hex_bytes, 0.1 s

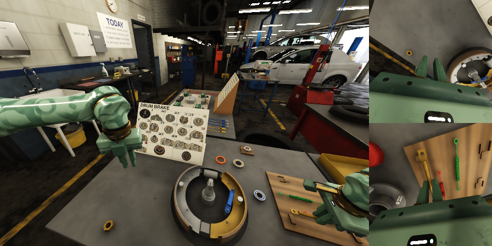R 439 468 187, 5 99 13, 32 -14 94, 9. L -185 326 287, 0 100 1, 97 0 23, 16. Base. Head 14 31. Camera 1395, 0 51 86, 100 0 0

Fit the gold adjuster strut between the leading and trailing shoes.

86A8397AE8027DF8FCFFF800800800800800800DAC800800800800800
